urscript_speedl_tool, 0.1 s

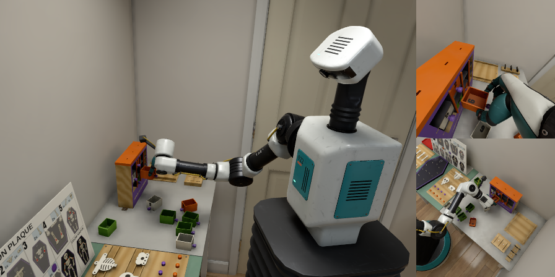R -212 673 1194, -42 90 11, 25 0 97, 25, tips 15 19 124, 16 73 125, 6 45 63, -10 42 56, -22 41 51. Base. Camera 831, 2 39 92, 100 -5 0

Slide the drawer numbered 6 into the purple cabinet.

speedl(in_tool([0.000, 0.000, 0.000, 0.00, 0.00, 0.00]), a=5)
rq_move(229)
set_thumb([0.000, 0.000, 0.000])
set_index([0.000, 0.000, 0.000])
set_middle([0.000, 0.000, 0.000])
set_ring([0.000, 0.000, 0.000])
set_little([0.000, 0.000, 0.000])
set_base([0.000, 0.000, 0.00])
